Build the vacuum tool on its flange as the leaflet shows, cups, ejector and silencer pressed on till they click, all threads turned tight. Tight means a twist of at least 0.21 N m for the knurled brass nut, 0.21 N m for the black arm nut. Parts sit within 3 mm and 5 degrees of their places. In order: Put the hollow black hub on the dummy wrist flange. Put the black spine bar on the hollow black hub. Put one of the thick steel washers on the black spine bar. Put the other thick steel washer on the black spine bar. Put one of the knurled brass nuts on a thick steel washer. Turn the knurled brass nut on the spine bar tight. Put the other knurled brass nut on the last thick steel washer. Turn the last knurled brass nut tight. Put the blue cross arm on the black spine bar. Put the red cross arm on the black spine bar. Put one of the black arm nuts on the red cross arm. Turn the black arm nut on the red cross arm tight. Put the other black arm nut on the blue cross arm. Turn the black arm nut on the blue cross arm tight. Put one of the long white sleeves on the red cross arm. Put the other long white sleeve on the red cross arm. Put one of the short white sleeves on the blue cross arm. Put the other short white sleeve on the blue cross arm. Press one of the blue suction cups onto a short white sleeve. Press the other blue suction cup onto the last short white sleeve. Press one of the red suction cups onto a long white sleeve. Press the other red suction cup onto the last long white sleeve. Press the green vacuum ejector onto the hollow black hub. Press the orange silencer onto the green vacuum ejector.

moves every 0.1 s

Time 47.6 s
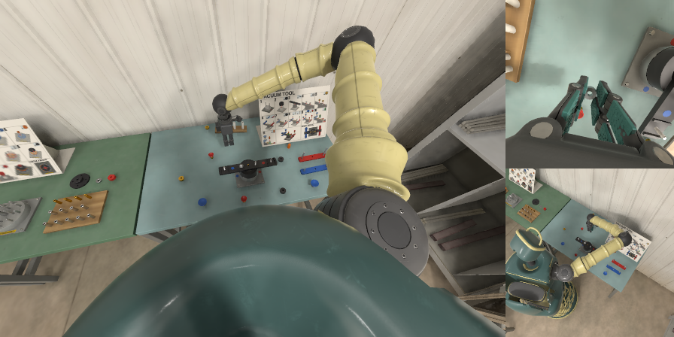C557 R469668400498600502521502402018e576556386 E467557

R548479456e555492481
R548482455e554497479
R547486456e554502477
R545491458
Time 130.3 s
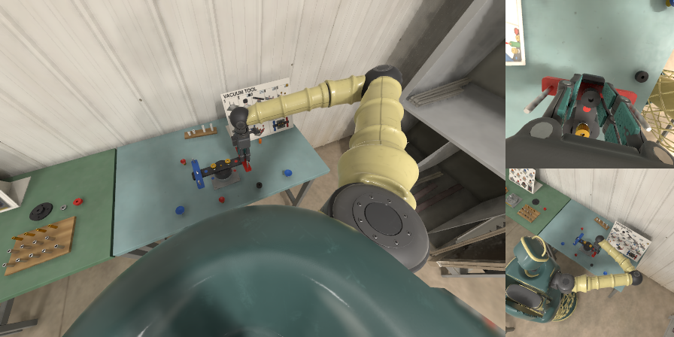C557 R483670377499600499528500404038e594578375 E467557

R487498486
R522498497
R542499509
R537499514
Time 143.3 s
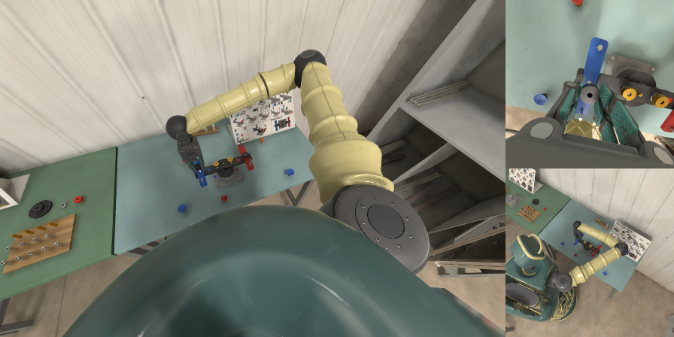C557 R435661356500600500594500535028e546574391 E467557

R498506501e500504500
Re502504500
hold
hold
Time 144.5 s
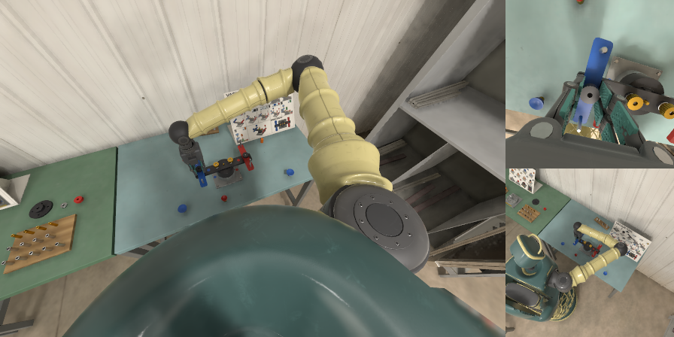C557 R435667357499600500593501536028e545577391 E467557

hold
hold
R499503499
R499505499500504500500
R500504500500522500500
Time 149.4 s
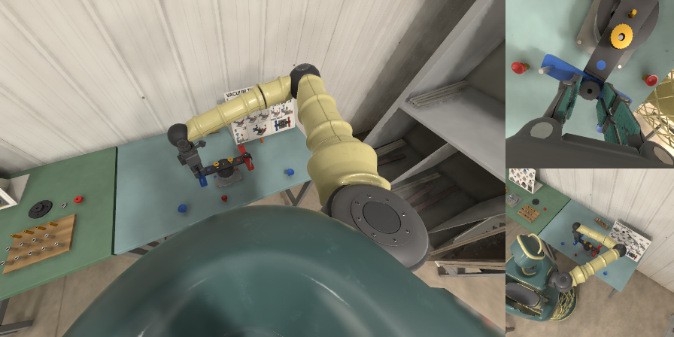C557 R436668357499600501557501418037e545584391 E467557

R526500522
R500500510
R472500490
R460500475e457504501
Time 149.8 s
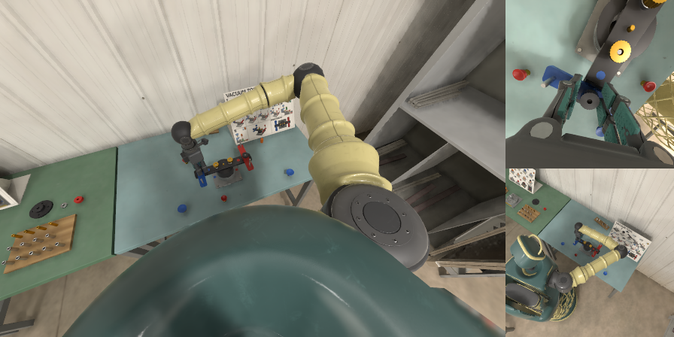C557 R433669357500600500557500418036e547583391 E467557

R473499477e470504500
R499499489e497501500
R527500509e529500500
R539500524
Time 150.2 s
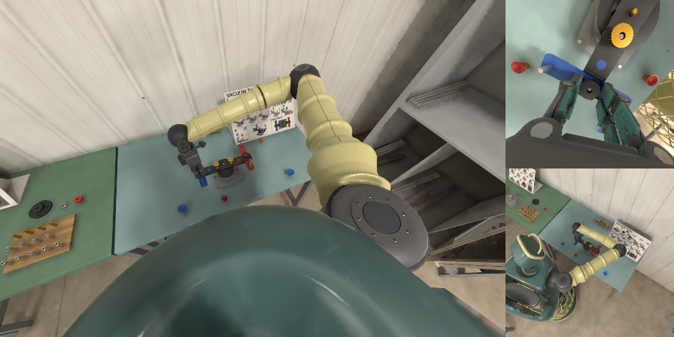C557 R436669357499600501557501418036e545584391 E467557

R526499522
R501499510
R472499490
R460500476e457504501
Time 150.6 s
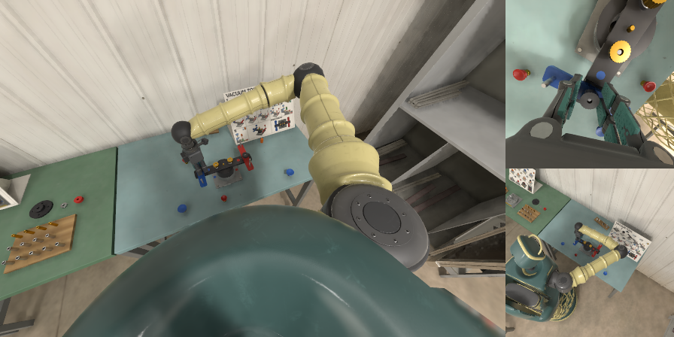C557 R433669357500600500557500418037e547583391 E467557

R473499477e470504500
R498499489e497502500
R527499509e529499500
R539500524
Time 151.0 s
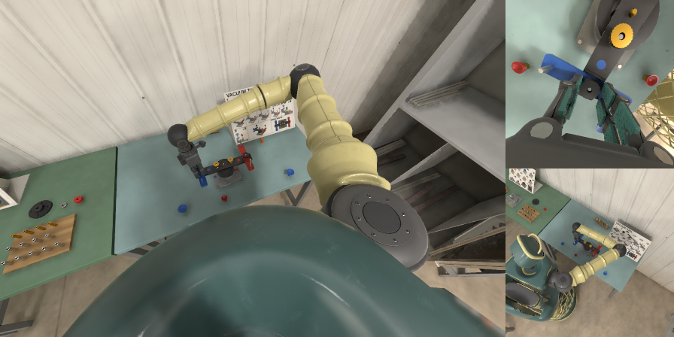C557 R436668357499600501557501418037e545584391 E467557

R526500522
R503500512
R484500498
R478500488
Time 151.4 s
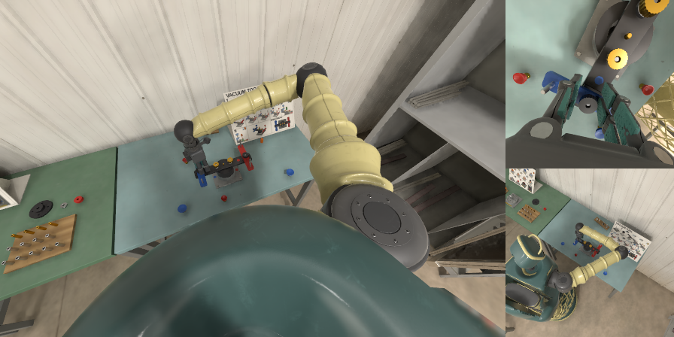C557 R437669360500600500557500418037e550583391 E467557

R485499489
R495499494501496501500
R501500497500477501500e501499500
R501500498500458500500
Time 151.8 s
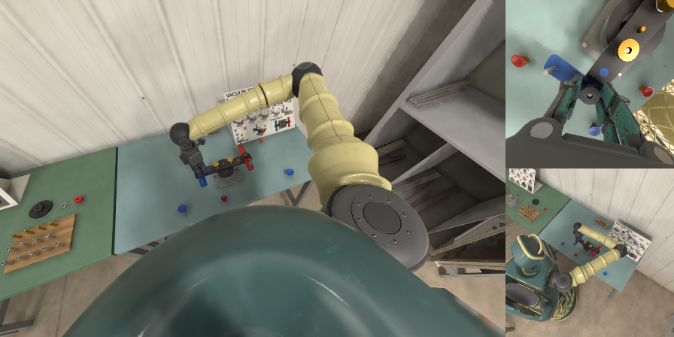C557 R434669357499600500574501433035e546582391 E467557

R500500499500450500500e497495500
R499499499500448500500
R500500499500448500500e497494500
R500499500500448500500
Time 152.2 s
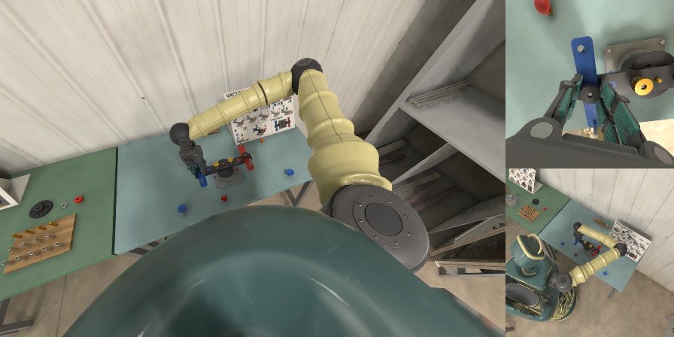C557 R434669357499600501600501494035e545579391 E467557

R500500500500454500500
R499500500500474500500e498497500
R500500499
R501500500500499500500
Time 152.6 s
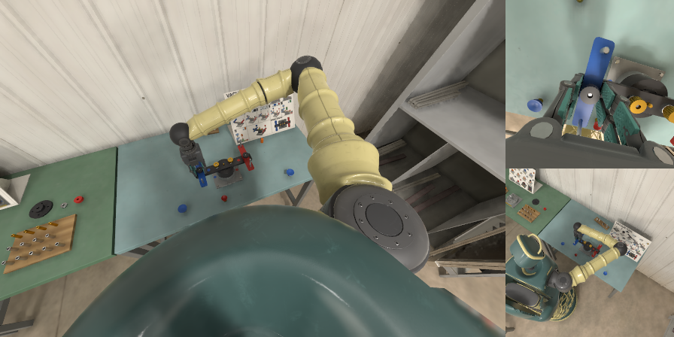C557 R434669357499600500593501536035e545578391 E467557

hold
hold
R499499499500500500465
hold
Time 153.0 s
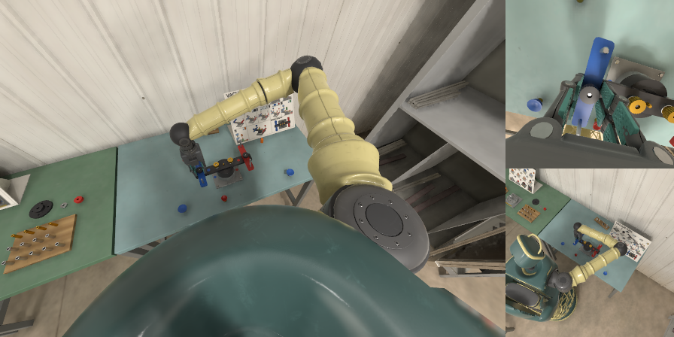C557 R434669357499600500593501537030e545578391 E467557

hold
hold
R500500500500507500500
R500500500500526500500
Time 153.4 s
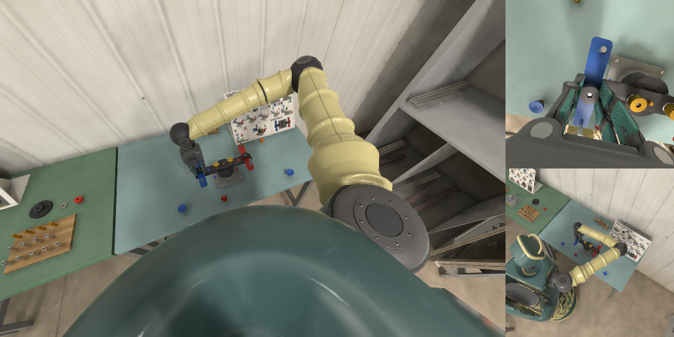C557 R434669357499600500594501533029e545578391 E467557

R500500500500543500500e503507500
R500500500500551500500
R500500500500553500500e502511499
R500500500500555500500
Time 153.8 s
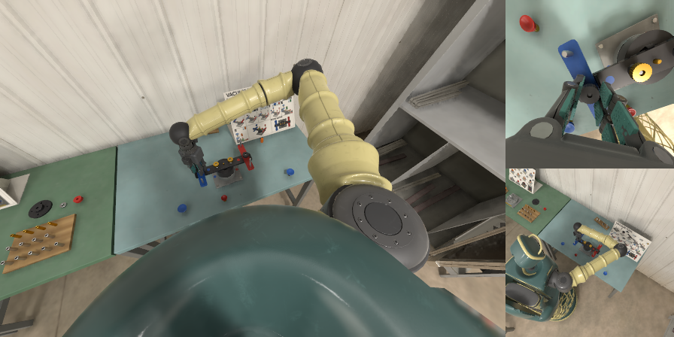C557 R435668357499600501591501458029e546580391 E467557

R500500500500555500500
R499500499500555500500e501511499
R499500499500554500500
R500500500500554501500
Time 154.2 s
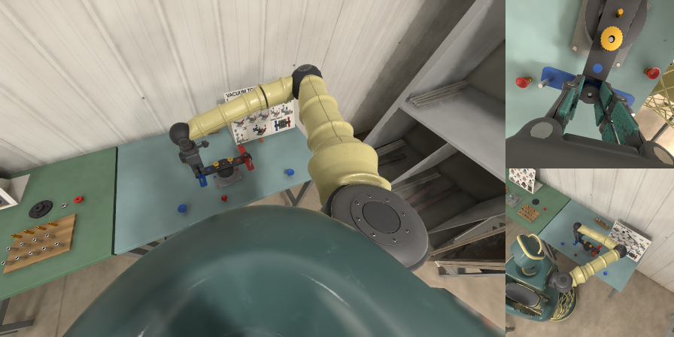C557 R435668357499600501533501406029e547584391 E467557

R500500500500553500500e502509499
R500500500500553500500
R500500500500553500500e503509499
R500500500500553500500
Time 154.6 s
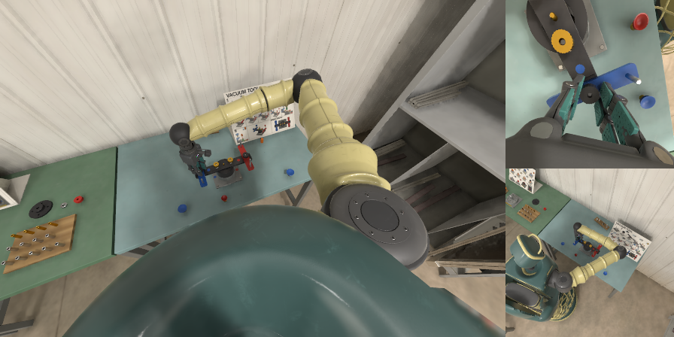C557 R435668357499600501467500405030e548588391 E467557

R500500500500553500500e504511499
R499500500500554500500
R500500500500553500500e503512498
R500500499500554500500
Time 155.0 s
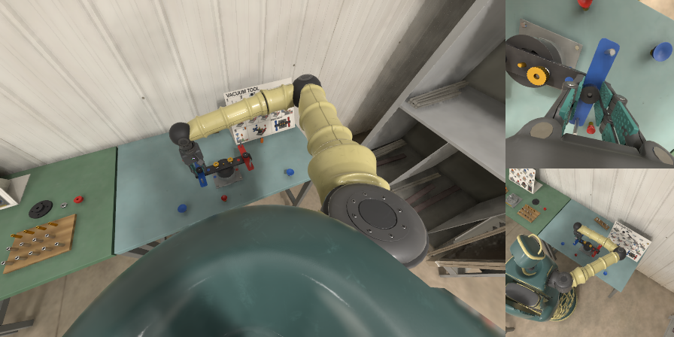C557 R434669357499600501407500464029e548592390 E467557

R500500500500554500500
R500500500500552500500e502511498
R500500500500553500500
R500500500500542500500
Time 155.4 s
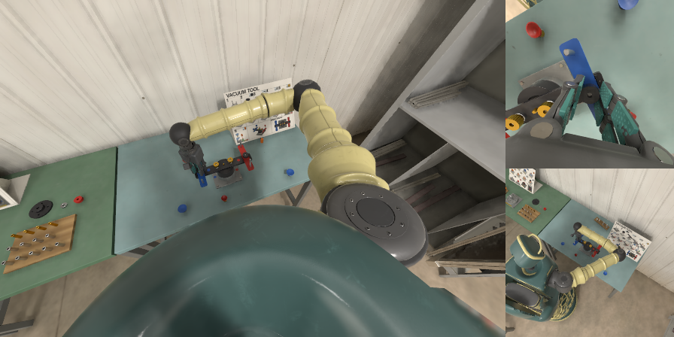C557 R435668357500600500407500538030e549596389 E467557

R500500499500521500500
hold
hold
hold
hold
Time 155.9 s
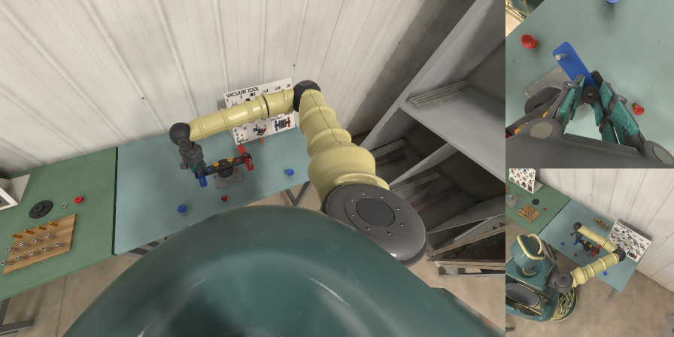C557 R434668357500600501411499546029e549597389 E467557

R500500500500513500500
R500500500500523500515e502506499
R500500500500520500500
hold
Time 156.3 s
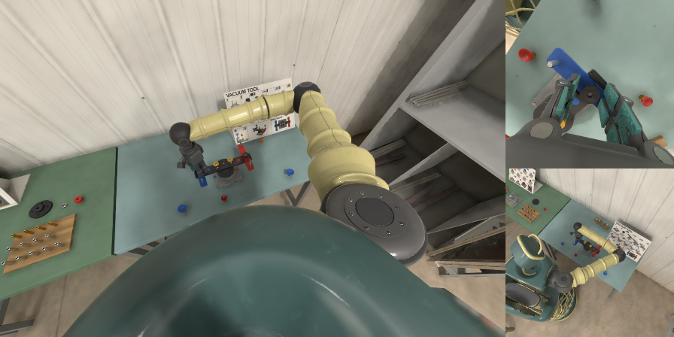C557 R434668357499600500423499564044e550598389 E467557

hold
R499499499
R499494499
R500487501
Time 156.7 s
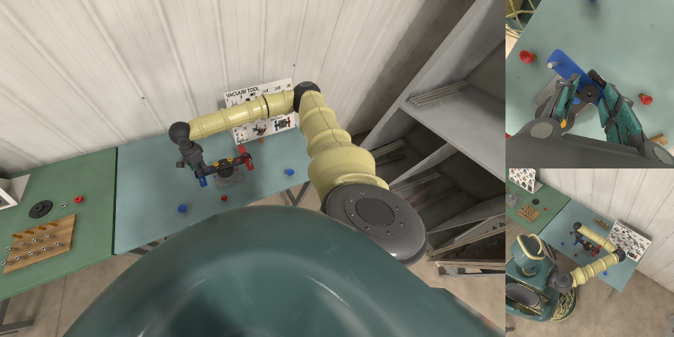C557 R434667357500600500424499565044e550598389 E467557

R499477507500495500500
R497471516500488500500e503483503
R495474530500477500500e503485502
R494482543500468500500
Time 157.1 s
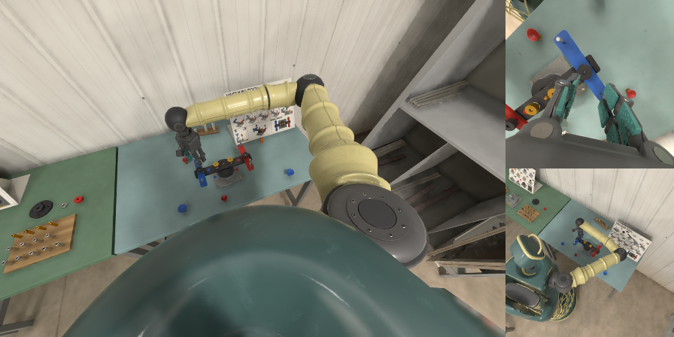C557 R433656367499600501410499544044e551592390 E467557

R494490550500463500500
R494495550500462500500
R493498550501462500500e498494501
R493500551501462500488e495497501
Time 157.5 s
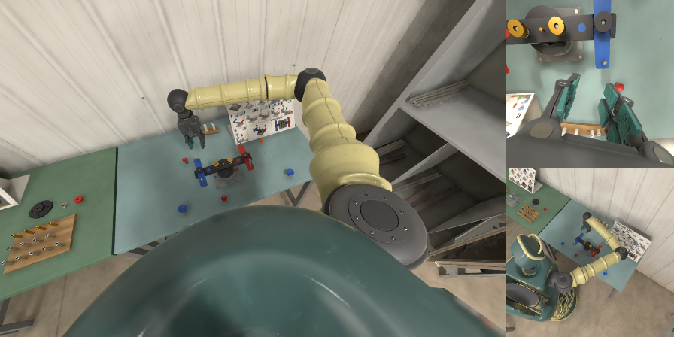C557 R431654388500600500401500489044e551587391 E467557

R493503550501462500500e492497501
R493504551501462501500e492499500
R494507550501462501500
R494509550501461500500
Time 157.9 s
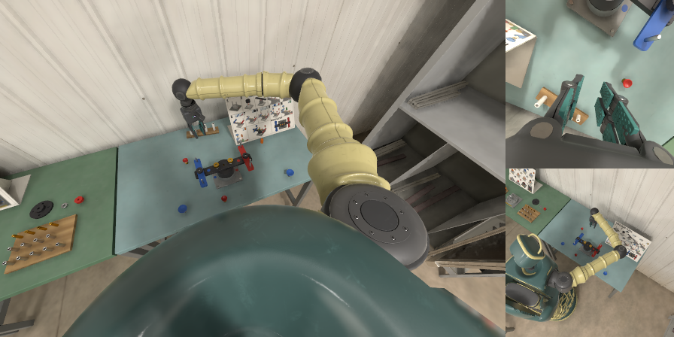C557 R428657411499600500422499437032e547587391 E467557

R493510549501462500500
R493511549501462500500e480505500
R494515549501462500500
R494517549501463501500
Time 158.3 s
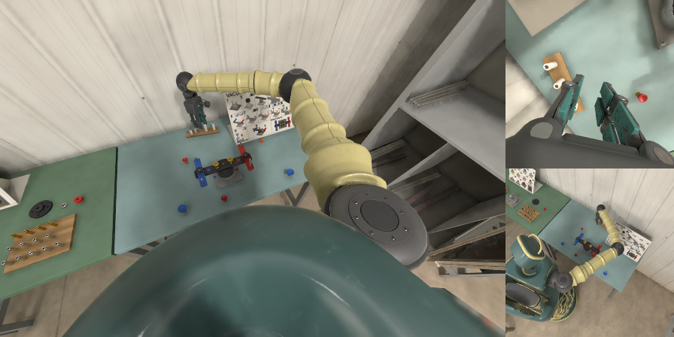C557 R426661429500600500462499408032e538587391 E467557

R494519546501465501500
R494522541501468500500
R495523533502474500500
R496523524502482500500
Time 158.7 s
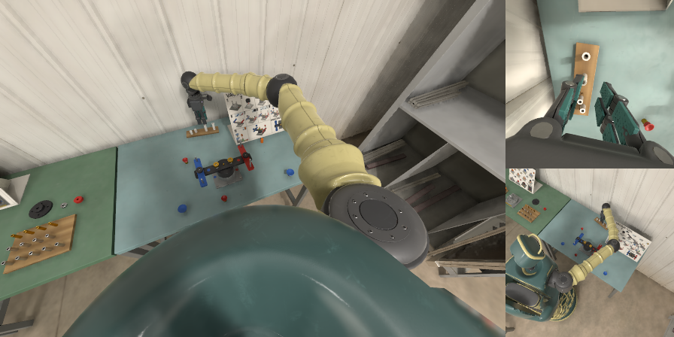C557 R424669447500600499507499400032e527591389 E467557

R498519512502490500500
R499514504501495500500
R500507501
hold
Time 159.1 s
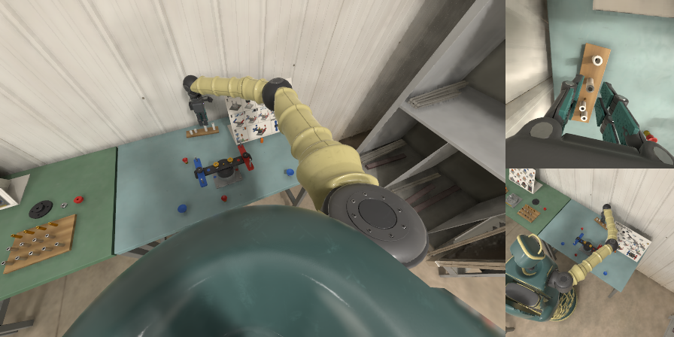C557 R423676451500600500517500401032e523594388 E467557

hold
hold
R500505499
R500512499
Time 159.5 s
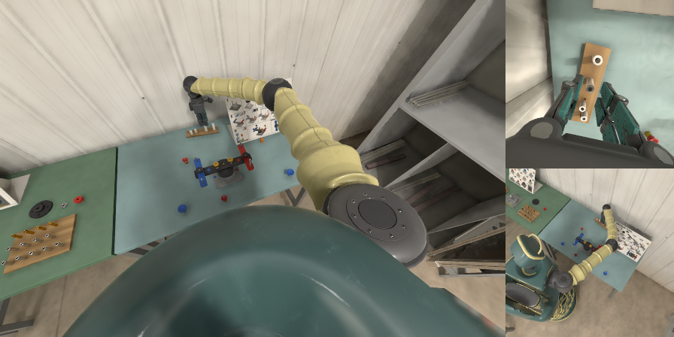C557 R423677451500600500517500401032e523594388 E467557

R500517499
R500518500
R500514500
R499508499501500501468
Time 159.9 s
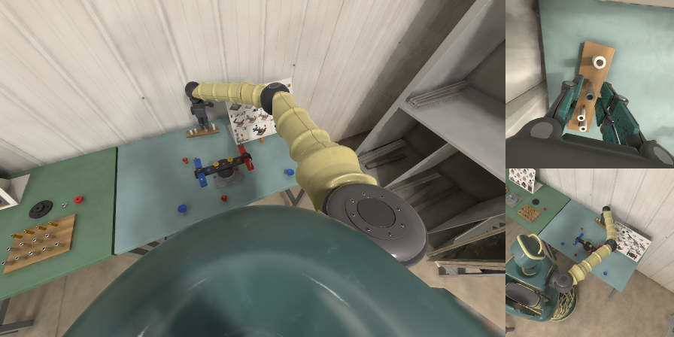C557 R423684451500600500517500401032e521598387 E467557

hold
R501500499500500500500
hold
R500500500
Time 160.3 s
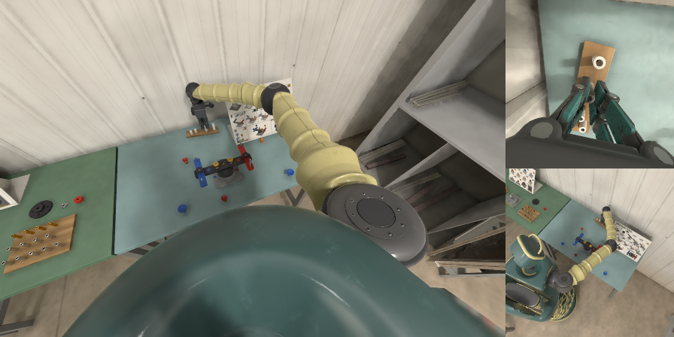C557 R423684451499600501517501402011e522598387 E467557

R499500500
hold
hold
hold
R500494500e502501500
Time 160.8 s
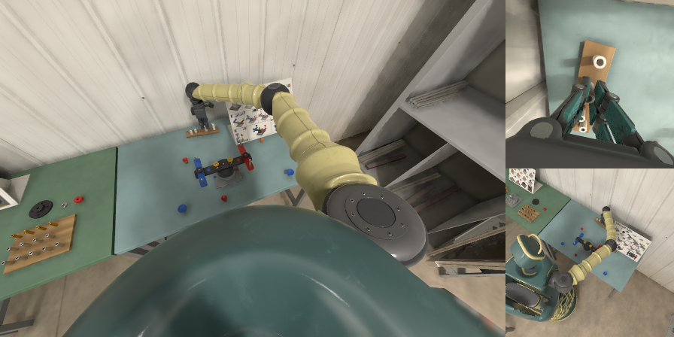C557 R423684451499600501517501402011e521598387 E467557

R501486499
R505474495500501500500
R510465490500502500500
R521459481500504500500
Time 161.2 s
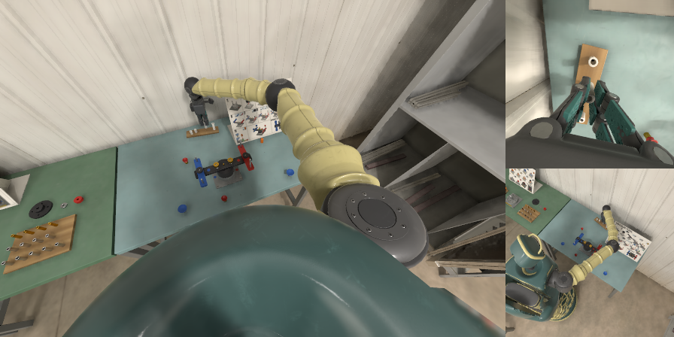C557 R424677450499600501516501401011e528594389 E467557

R531460471499505500500
R538462466499506500500
R540466464498506499500e554484501
R540469463498507499500e553487498
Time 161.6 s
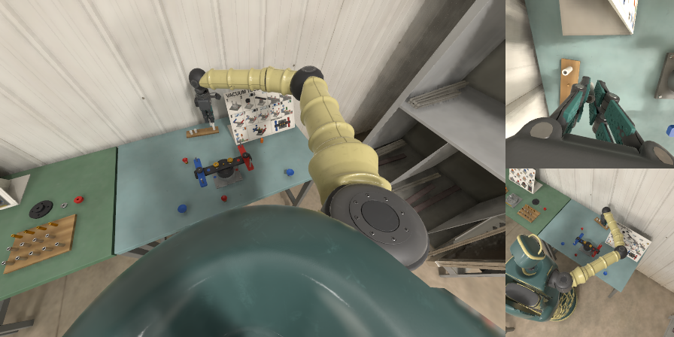C557 R440658436499600502508502400011e551585391 E467557

R541472462498507499500e553488495
R542473461499507500500e551488493
R543475460499507500500e552490490
R544478460498507499500
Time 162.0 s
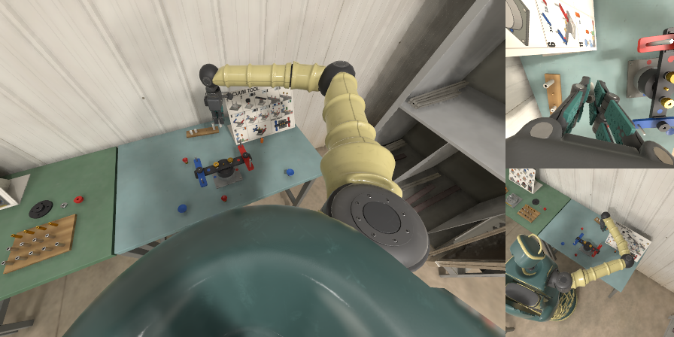C557 R458647419498600502497502400011e574580387 E467557

R544480460498507499500
R543485460499507499500
R540490462499507499500e545498483
R534499468499506500500
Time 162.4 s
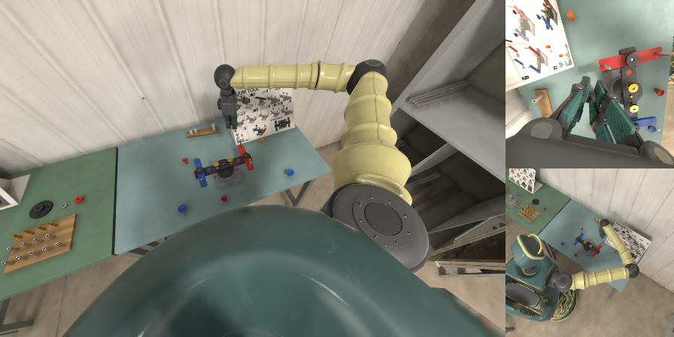C557 R476641402499600502487502401011e595577381 E467557

R526506476499504500500
R515510486499503499500
R506510493
hold
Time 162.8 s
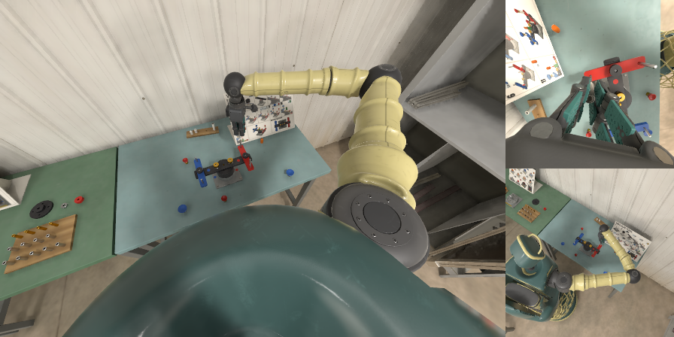C557 R483645395499600501482501402011e602578377 E467557

R500502499
hold
hold
R499502500
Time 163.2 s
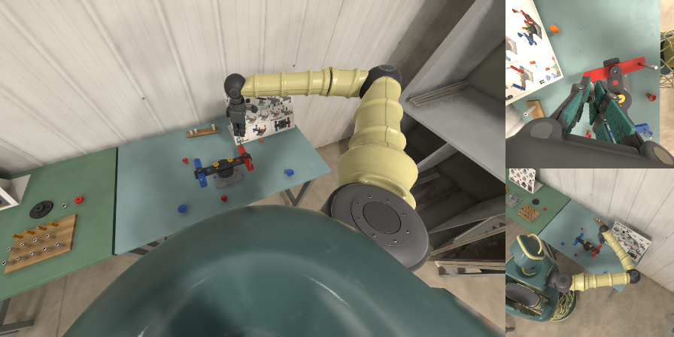C557 R484645395499600501482501402011e602578377 E467557

R499505500
R499505499
R500505499
R500505499
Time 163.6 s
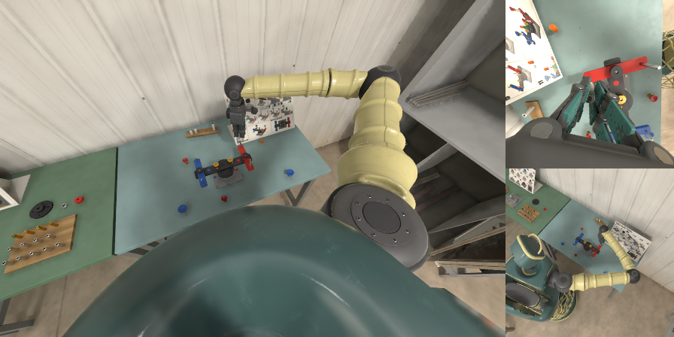C557 R483648395499600501482501402011e602578377 E467557

R500505499
R500504500
hold
hold
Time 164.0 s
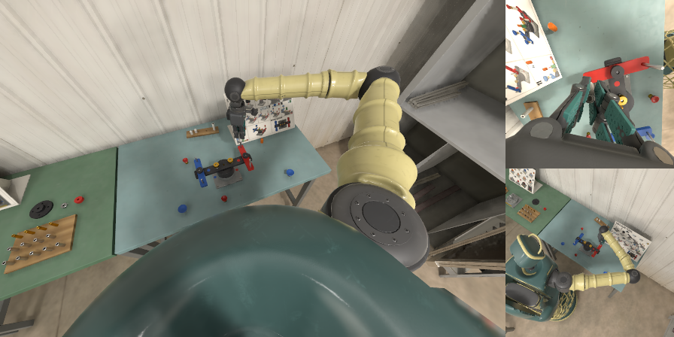C557 R483649395499600501482501402011e602579377 E467557

hold
R500505499
R500511499
R500517500
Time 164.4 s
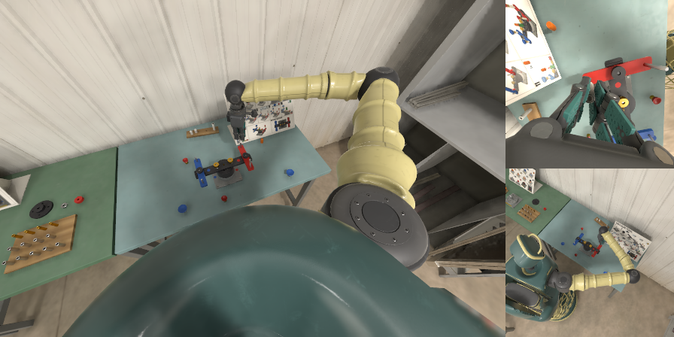C557 R483651395499600501482501402011e602580377 E467557

R500521500
R500522499
R500520499e498511500
R500515499
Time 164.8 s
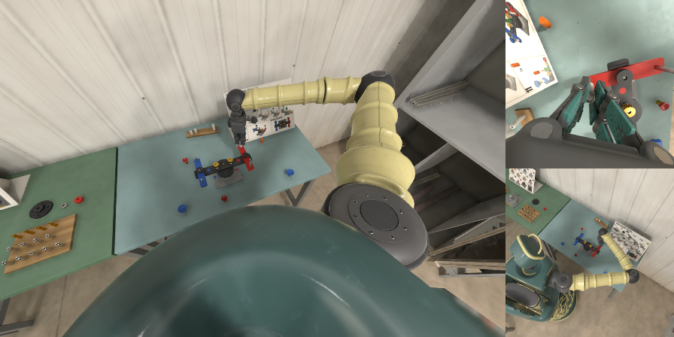C557 R483661395500600501482501402011e601582377 E467557

R500509499
R500504499
hold
hold
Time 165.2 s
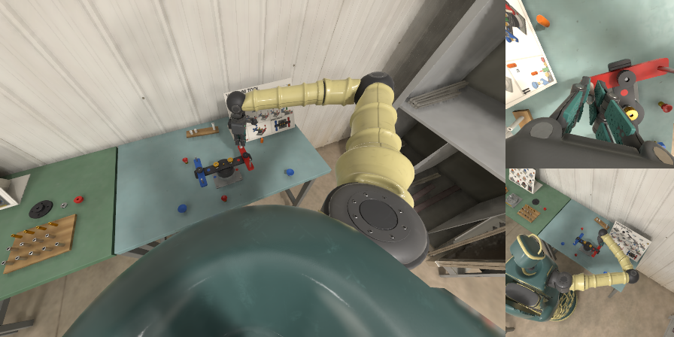C557 R484662395499600501482501402011e601584377 E467557

R500501499500500500518
hold
hold
R499499500
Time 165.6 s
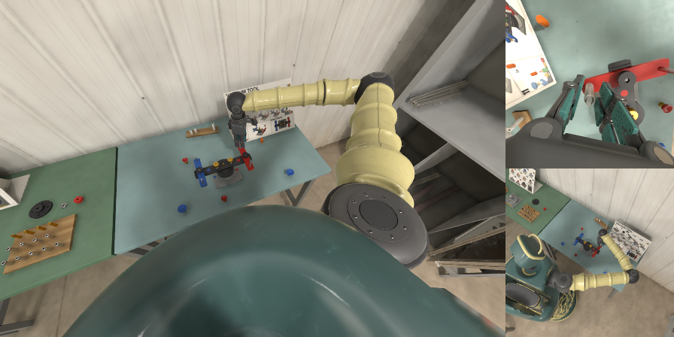C557 R484663395499600501482501402029e601584377 E467557

R499495500
R499488500
R495478502
R487466507
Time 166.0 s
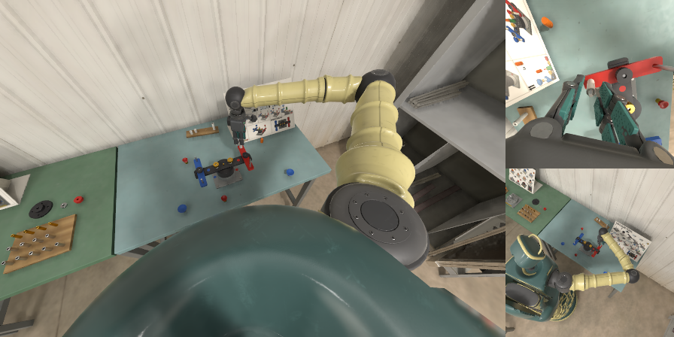C557 R483658396499600501482501402029e600582377 E467557

R474464518499500500503
R461474532e461494517
R454489543e451500519
R454500549e450503517
